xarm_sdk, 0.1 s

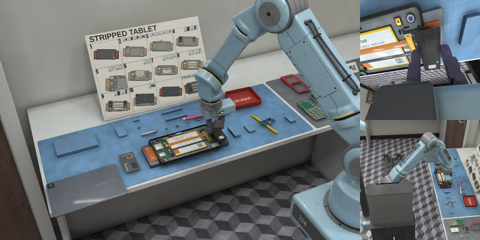R 250 -454 50, -2 1 -100, -100 0 2, 32. Base. Camera 740 480 877, -30 -74 -60, -92 39 -2
arm.set_servo_cartesian([250.3, -454.5, 50.2, 178.8, 0.4, -90.2])
arm.set_gripper_position(380)
base.move(0.0, 0.0, 0.0)

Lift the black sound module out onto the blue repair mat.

arm.set_servo_cartesian([202.8, -458.2, 49.9, 178.7, 1.9, -90.2])
arm.set_gripper_position(347)
base.move(-0.2, 0.0, 0.0)
